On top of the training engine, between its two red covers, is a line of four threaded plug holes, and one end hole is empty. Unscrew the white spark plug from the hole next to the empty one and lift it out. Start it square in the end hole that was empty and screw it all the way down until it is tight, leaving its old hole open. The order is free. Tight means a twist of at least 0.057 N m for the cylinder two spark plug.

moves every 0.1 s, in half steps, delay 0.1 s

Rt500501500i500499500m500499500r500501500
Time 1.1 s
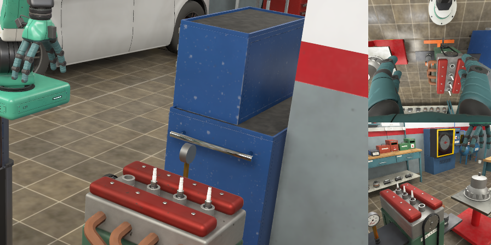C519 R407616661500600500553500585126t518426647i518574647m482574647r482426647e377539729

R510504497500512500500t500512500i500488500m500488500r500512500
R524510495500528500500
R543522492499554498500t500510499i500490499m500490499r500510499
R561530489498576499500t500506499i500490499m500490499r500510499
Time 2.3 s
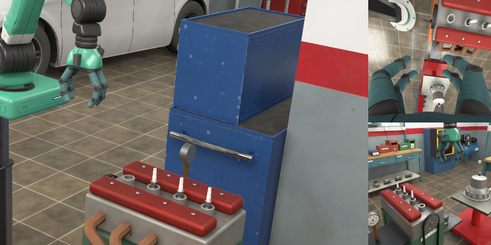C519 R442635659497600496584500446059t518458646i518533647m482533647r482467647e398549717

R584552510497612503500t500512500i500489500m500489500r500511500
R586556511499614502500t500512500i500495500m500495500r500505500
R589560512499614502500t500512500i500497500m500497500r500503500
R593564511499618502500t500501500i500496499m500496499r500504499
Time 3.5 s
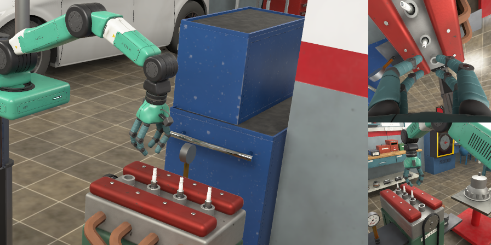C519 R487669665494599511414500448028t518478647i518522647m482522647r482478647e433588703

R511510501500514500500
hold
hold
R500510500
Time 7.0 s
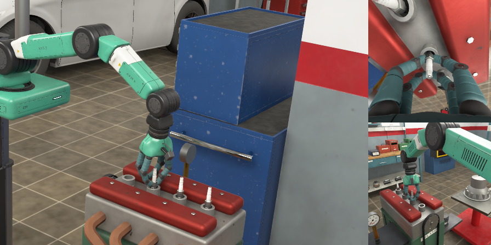C519 R489692665492599510419500441008t519488645i518512646m482504645r482496645e439601701

R493498491499420498500
R494498487499406498500
R494498487500396500500
R496498485500390500500
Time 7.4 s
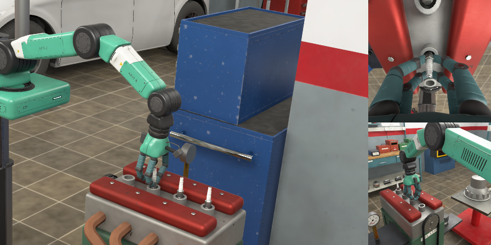C519 R488692663489599505462500407008t518488646i518512646m482504645r482496645e439600702

R500498484500388500500
R502498485500388500500
R504498484500386500500
R506498486500388500500
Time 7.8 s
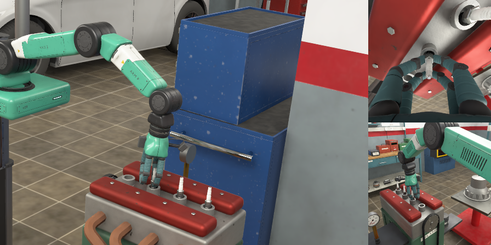C519 R488692660488599496534500406008t518488646i518512646m482504645r482496645e439599703

R509498487500386500500
R511498489499388498500
R512498490500388500500
R513498494500388500500
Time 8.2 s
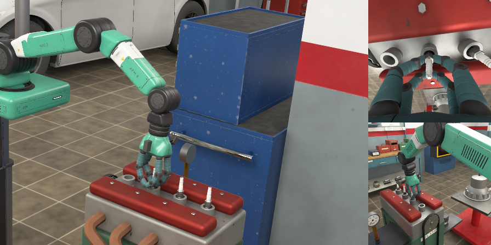C519 R490692658495599489589500454008t518488646i518512646m482504645r482496645e438595704

R515498496500386500500
R514498498500388500500
R515498502500388500500
R514498504500388500500
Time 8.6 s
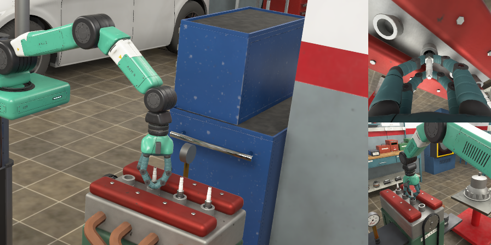C519 R493692658503599488596500527008t518488646i518512646m482504645r482496645e437593704

R512498507500388500500
R510498507500388500500
R509498510500388500500
R505498511500388500500
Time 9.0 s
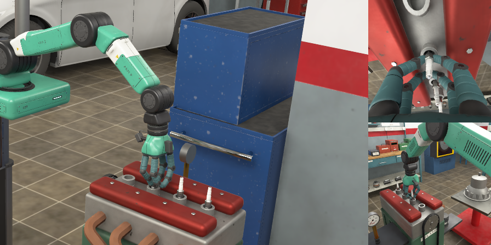C519 R496692660510599493552500585008t518488646i518512646m482504645r482496645e436592703

R503498512500388500500
R501498512500388500500
R499496513500390500500
R496498509500408500500
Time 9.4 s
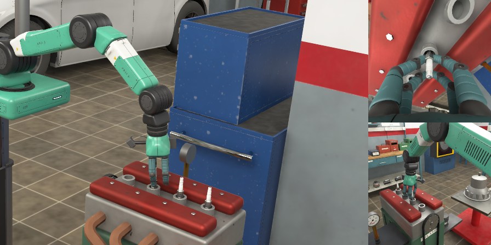C519 R496692663512599502481500598008t518488646i518512646m482504645r482496645e436594702

R498498507500432500500
R499498502500460500500
R500498500
hold
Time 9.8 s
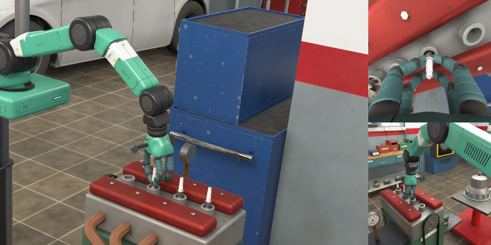C519 R495692664510599507443500582008t518488646i518512646m482504645r482496645e436595701

hold
Rt500518492i500472486m500476486r500524486
Rt500501500i500499500m500499500r500501500
Rt500498500i500502500m500502500r500498500
Rt500496500i500503500m500503500r500497500
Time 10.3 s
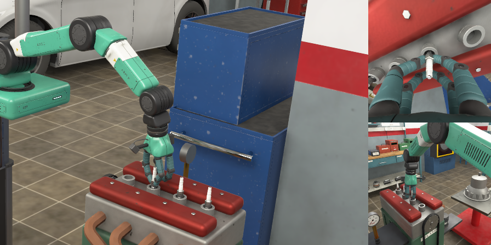C519 R495691664510599507443500582011t518487646i518514647m482506646r482494646e436595701

Rt500491500i500506499m500512500r500488500
Rt500493500i500506499m500512500r500488500
Rt500497500m500510501r500490501
Ri500502500
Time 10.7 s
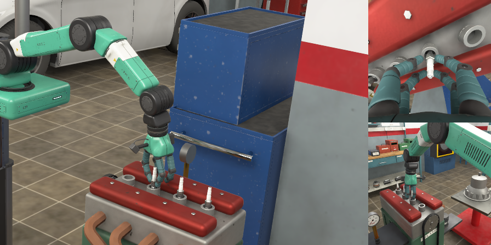C519 R495691664510599507443500582025t518479646i518520646m482517646r482483646e436595701

R500500500500512500500m500503501r500497501
R501500498500536500500
R504500493500568500500
R504500486500596500500
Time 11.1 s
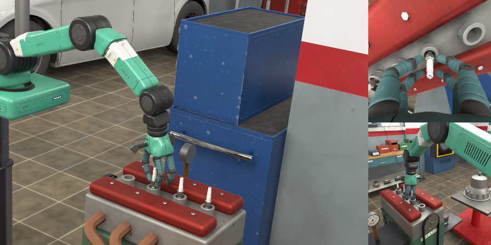C519 R496691663511599505456500590026t518479646i518521646m482520647r482480647e436594701

R502500485500614500500
R500498484500620500500
R496498485500620500500
R492500486500620500500
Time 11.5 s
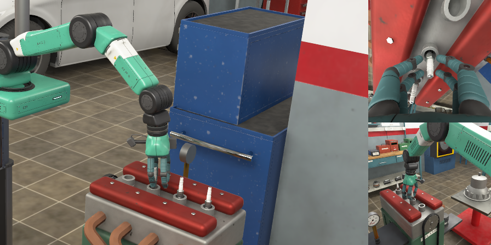C519 R496691660512599496528500596026t518479646i518521646m482521647r482479647e436592703

R490502488500620500500
R489500491500620500500
R487500491500620500500
R484500494500622500500
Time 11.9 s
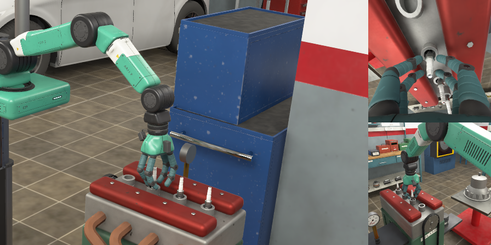C519 R494691658506599489588500548026t518479646i518521646m482521647r482479647e437593704

R483500499500626500500
R484500502500628500500
R485500506500630500500
R486500508500630500500
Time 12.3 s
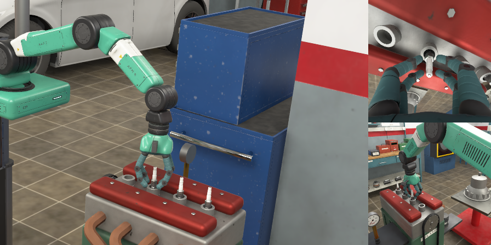C519 R490691658496599489594500467026t518479646i518521646m482521647r482479647e438595704

R487500512500632500500
R489500513500632500500
R492500515500634500500
R499500517500634500500
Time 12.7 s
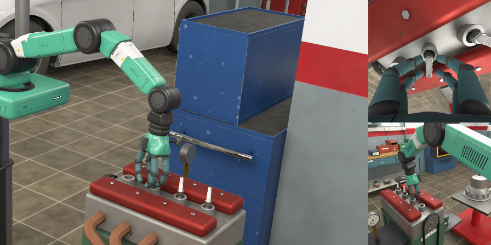C519 R488691660489599496536500407026t518479646i518521646m482521647r482479647e439598703

R501500518500634500500
R505500517500632500500
R508498514500630500500
R511498511500632500500
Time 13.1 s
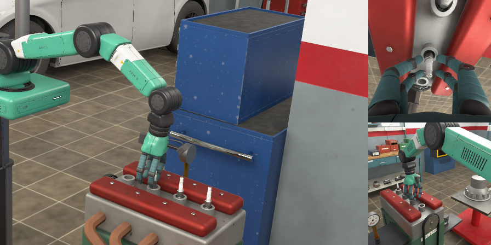C519 R488691664489599506451500413026t518479646i518521646m482521647r482479647e439600701

R513500511500632500500
R512500507500612500500
R509498504500588500500
R507498502500556500500
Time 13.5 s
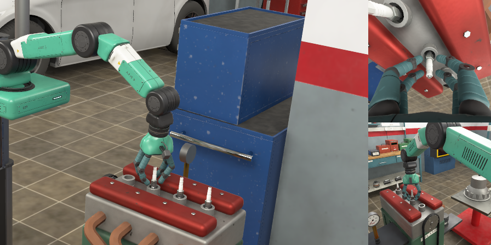C519 R491691666497599512403500475026t518479646i518521646m482521647r482479647e438599701

hold
hold
hold
R500502500500500500500t500501500i500498500m500497500r500503500
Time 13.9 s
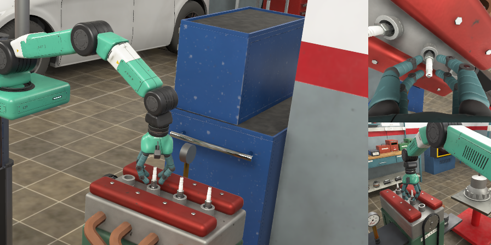C519 R491691666499599512400500492026t518479646i518521646m482520647r482479647e437598701

R500504500t500504500i500495500m500495500r500505500
R500504500500502500500m500495500r500505500
Rt500504500i500495500m500494500r500506500
R500500500500502500500t500504500i500495500m500494500r500506500
Rt500504500i500495500m500494500r500506500
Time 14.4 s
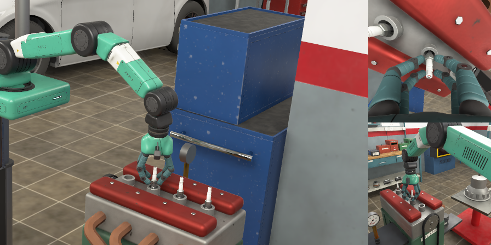C519 R491692666499599512400500493016t518484646i518516646m482514647r482486647e437599700

Rt500501500i500495500m500494499r500506499
Rt500499500i500500499m500494500r500506500
Rm500495500r500505500
R500500500500498500500t500506498i500490497m500493497r500507497
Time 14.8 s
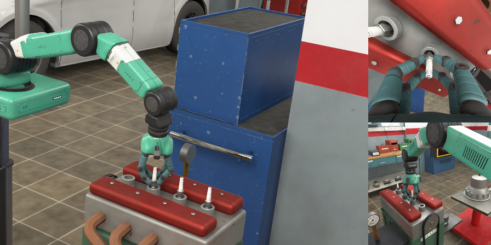C519 R491691666499599512400500493014t518484647i518514647m482507647r482493647e437599700

R500500500500486500500t500520491i500471486m500475484r500525484
R498500501500470500500t500531482i500457471m500461469r500539469
R496500499500448500500t501534479i500454465m500458464r500542464
R491498498500430500500i500454464
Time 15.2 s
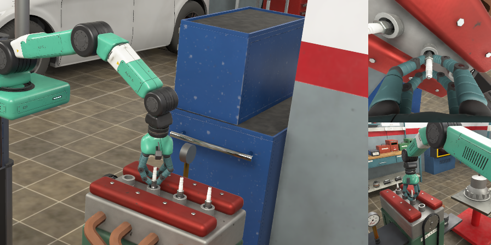C519 R491692666497599512402500481008t518487646i518512646m482505645r482495645e438599701

R490498494500412500500t500532479
R490498493500398500500
R490498488500390500500
R490498488500388500500
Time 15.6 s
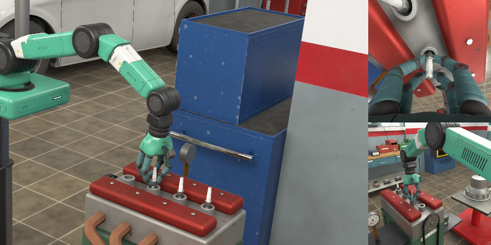C519 R489691665491599508430500429008t518488645i518512646m482504645r482496645e439600701

R494498487500390500500
R496498485500388500500
R498498484500388500500
R500498485500388500500
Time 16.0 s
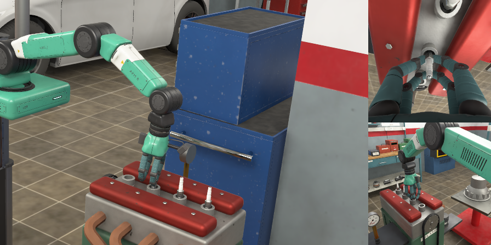C519 R488691662488599500496500400008t518488645i518512646m482504645r482496645e439599703

R504498484500388500500
R506498486502390499500
R509498487502388499500
R509498489500388500500
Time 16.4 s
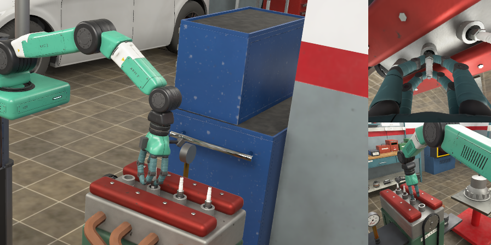C519 R489691659491599492565500424008t518488645i518512646m482504645r482496645e439597704

R512498492500388500500
R513498494500390500500
R513498496500390500500
R514498498500388500500
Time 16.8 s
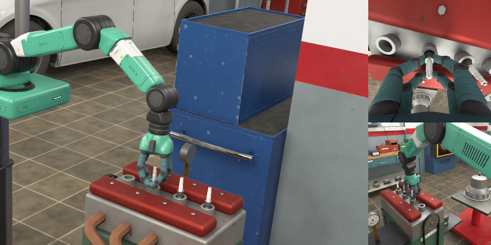C519 R491691658498599488599500488008t518488645i518512646m482504645r482496645e438594704

R515498502500388500500
R514498504500386500500
R512496507500388500500
R511496509500388500500
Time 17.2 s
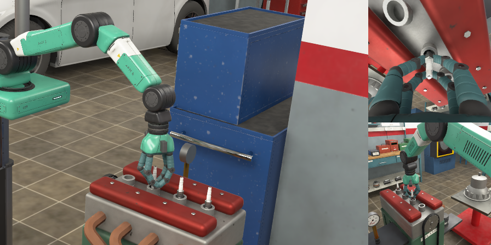C519 R494691658507599490581500558008t518488645i518512646m482504645r482496645e436592704

R509496510500388500500
R508494512500388500500
R504494513500388500500
R501494512500392500500
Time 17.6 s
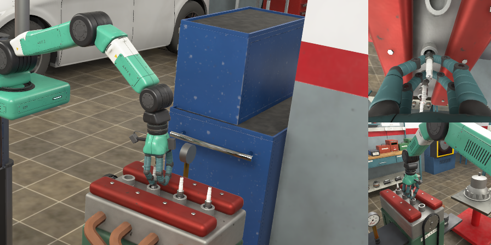C519 R496691661512599497521500598008t518488645i518512646m482504645r482496645e436592703

R501492510500408500500
R498494509500432500500
R498500507501460502500
hold
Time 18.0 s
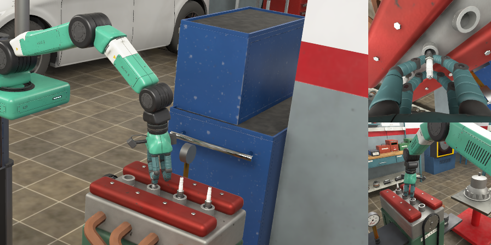C519 R496690663512599504466500594008t518488645i518512646m482504645r482496645e435593702

hold
Rt500531480i501453463
hold
R500496500
R501488502500498500500
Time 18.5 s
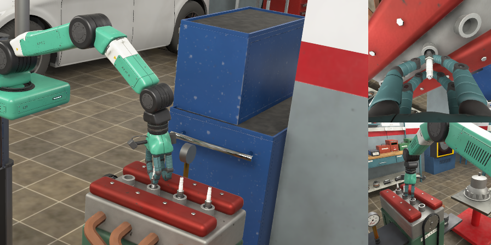C519 R496690663511599504463500593008t518488645i518512646m482504645r482496645e436593702

R497478503500496500500
R491468507500494500500
R479468514500494500500
R465472522500492500500
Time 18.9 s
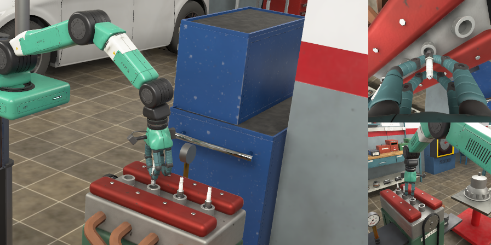C519 R494685664511599505460500592008t518488645i518512646m482504645r482496645e434589703

R452482530502492499500
R447490534502490499500
R447498534500490500500
R451504532500490500500
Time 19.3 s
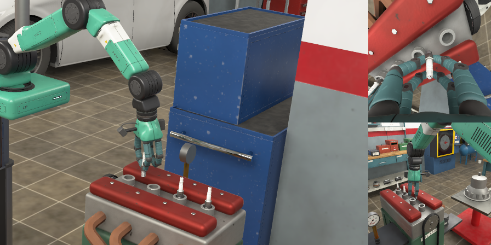C519 R485682670511599506454500589008t518488645i518512646m482504645r482496645e428578706

R456508529501492502500
R463510525501494502500
R472512518
R482514511500496500500
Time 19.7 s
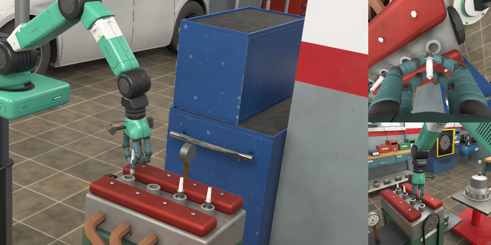C519 R477684675510599506450500587008t518488645i518512646m482504645r482496645e426573708

R489512505
R496508501
hold
hold
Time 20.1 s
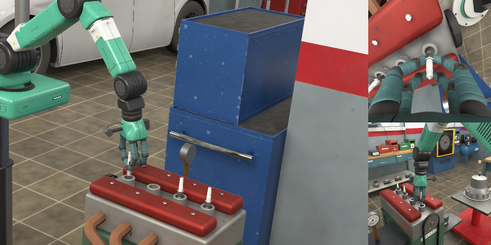C519 R476686676510599506449500586008t518488645i518512646m482504645r482496645e425573708

hold
R501504502
R499510502
R499516502
R500518500
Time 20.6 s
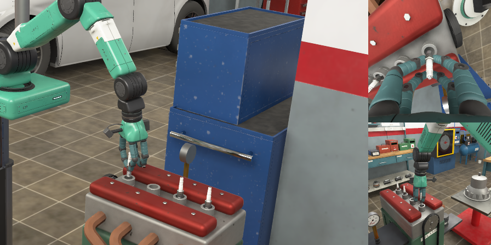C519 R476688676510599506449500586008t518488645i518512646m482504645r482496645e426574707

R500516500
R500514500
R500510500
R500508500
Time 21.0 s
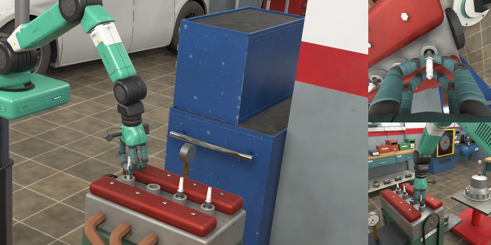C519 R476690676510599506449500586008t518488645i518512646m482504645r482496645e427576707

R500506500
R500504500500502500500
R502504499500514500500
R503504497500530500500
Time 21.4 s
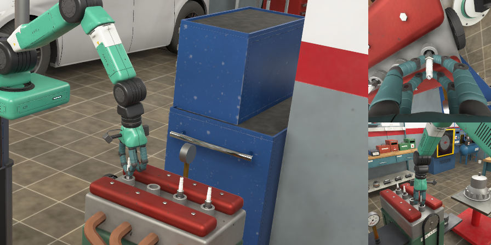C519 R476691676510599506452500588008t518488645i518512646m482504645r482496645e427576706

R502502493500552500500t500531481i501453462
R504504491500570500500
R503504489500590500500
R500504485500604500500
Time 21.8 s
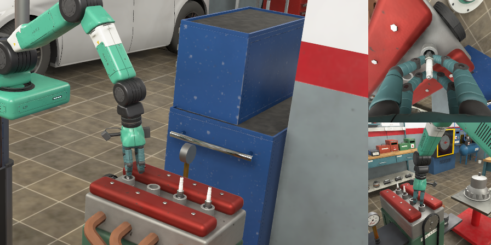C519 R476691674512599501492500600008t518488645i518512646m482504645r482496645e427576707

R498504486500610500500
R496504487500610500500
R492504488498610501500
R490504488498610501500
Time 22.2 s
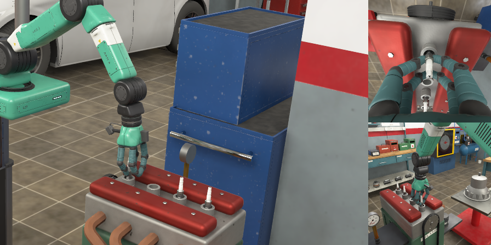C519 R476691672509599493560500580008t518488645i518512646m482504645r482496645e428575708

R489504491498610501500
R487504491500612500500
R486504496500614500500
R485504498500614500500
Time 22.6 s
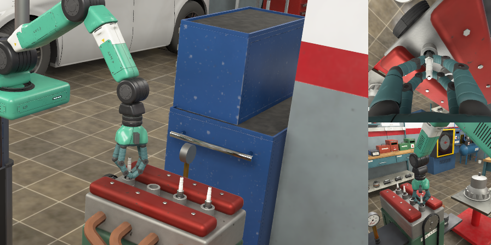C519 R473691670502599489598500519008t518488645i518512646m482504645r482496645e429576709

R484504500498614501500
R485504504498614501500
R485504506500614500500
R488504508500614500500
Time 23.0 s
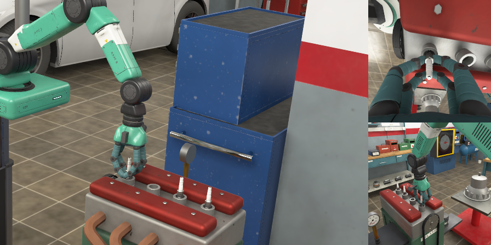C519 R470691671494599490585500447008t518488645i518512646m482504645r482496645e430577709

R489504511500614500500
R491504513501614502500
R494504514501614502500
R496504516501616502500
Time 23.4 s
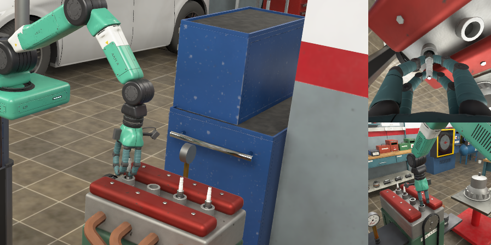C519 R468692673488599497526500403008t518488645i518512646m482504645r482496645e430579708

R500504515500616500500
R502504516500614500500
R504504515500614500500
R508504512501614502500
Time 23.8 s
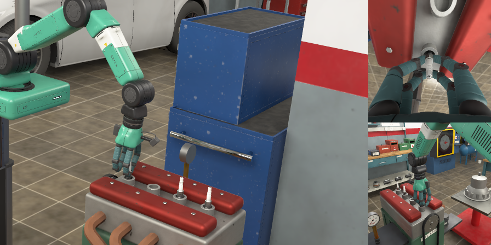C519 R469692676490599505453500412008t518488645i518512646m482504645r482496645e430579707

R510504512501614502500
R511504509502614499500
R514504506500616500500
R516504504500616500500
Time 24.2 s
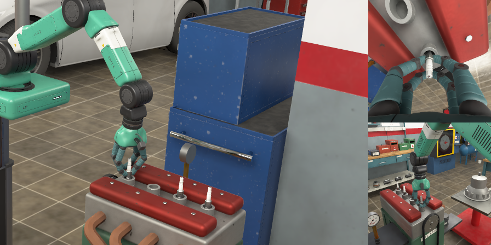C519 R471692678496599511405500468008t518488645i518512646m482504645r482496645e429579706

R515504502500614500500
R515504500502614499500
R513504496502598499500
R510504497502576499500
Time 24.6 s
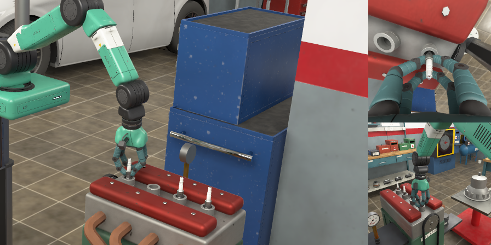C519 R474692678505599511408500539008t518488645i518512646m482504645r482496645e428578706

R506502498500544500500
R504502499500522500500
hold
hold
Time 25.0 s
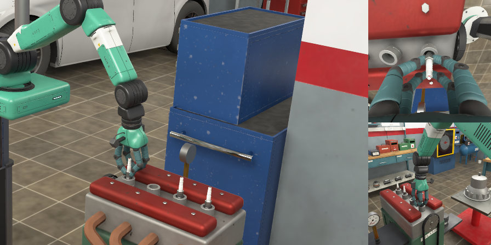C519 R474692678507599510418500557008t518488645i518512646m482504645r482496645e428577706

Rt501527485i500458469m500463472r500537472
Rt500512495i500480491m500482491r500518491
Rt500499500i500500501m500501500r500499500
Rt500497500i500502500m500502500r500498500
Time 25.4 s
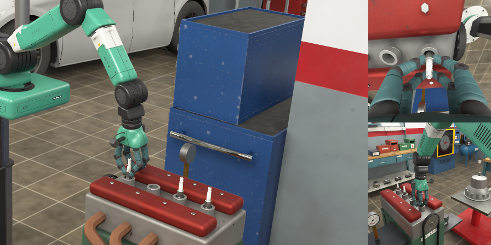C519 R474692678507599510418500557010t518486646i518513646m482506646r482494646e428577706

Rt500496500i500504500m500504500r500496500
Rt500492500i500508499m500512500r500488500
Ri500508500m500512501r500488501
R500500500t500498501i500505501m500510501r500490501
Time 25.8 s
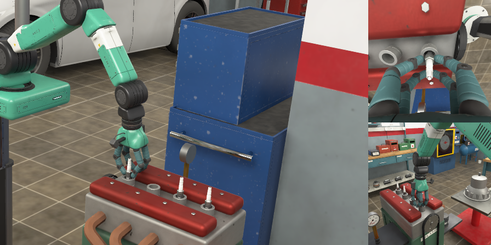C519 R475692678507599510418500557025t518479646i518520646m482516646r482484646e428578706

R500500500500498500500i500501501
R496500501500480500500
R495500504500458500500
R490500503500424500500m500501500r500499500
